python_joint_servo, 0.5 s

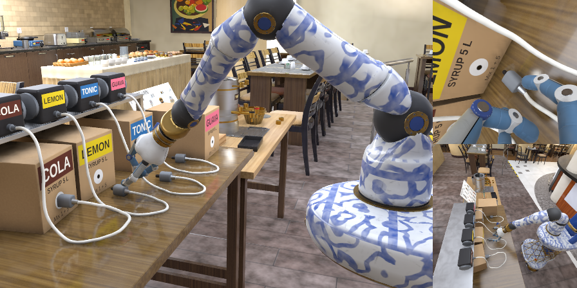R joints -26 49 -33 101 -51 -19 -110, 710 10 868, 70 -1 -71, -71 2 -70, 48, tips 0 29 102, 30 17 147, -29 17 147. Torso joints 513. Base. Camera 102 902 1252, 36 -89 -28, -93 -37 0
arm.servo_j([-0.445, 0.853, -0.567, 1.770, -0.895, -0.326, -1.918])
arm.gripper.move(0.048)
arm.move_thumb(0.000, 0.029, 0.102)
arm.move_index(0.030, 0.017, 0.147)
arm.move_middle(-0.029, 0.017, 0.147)
torso.move(0.513)
base.move(0.000, 0.000, 0.000)

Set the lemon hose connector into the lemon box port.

arm.servo_j([-0.410, 0.993, -0.540, 1.619, -0.861, -0.292, -1.873])
arm.move_middle(-0.030, 0.017, 0.147)
